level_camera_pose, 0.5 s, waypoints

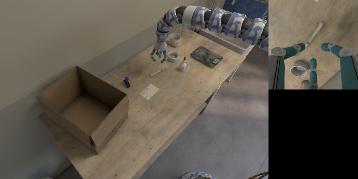R 185 837 952, 2 100 -3, -66 4 75, 44, tips 0 -30 146, 26 15 146, -26 15 146. Camera 1871, 1 78 63, 100 -1 0
R546709488502600497434504575044t500500500i500500500m500500500

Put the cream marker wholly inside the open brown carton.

R546730488501600498437502578044
